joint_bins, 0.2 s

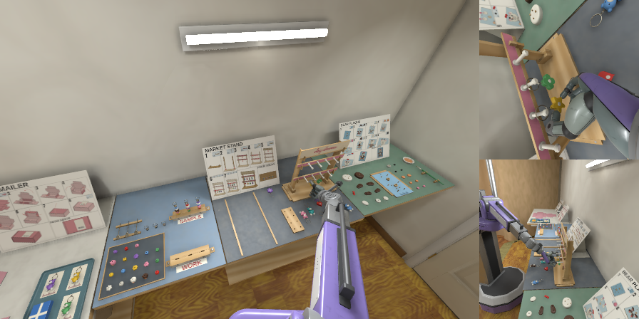R joints 26 70 100 53 -31 71, 743 -210 82, 87 47 -11, 18 -52 -83, 12, tips 18 25 104, 18 70 106, 7 33 76, -8 30 69, -18 31 60. Torso joints 689. Base. Camera 40 172 876, 75 2 -66, 2 -100 0

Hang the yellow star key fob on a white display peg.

128 128 128 128 128 128 47 128 125 129 128 131 128 128 128 129 128 128 129 128 128 130 128 128 128 128
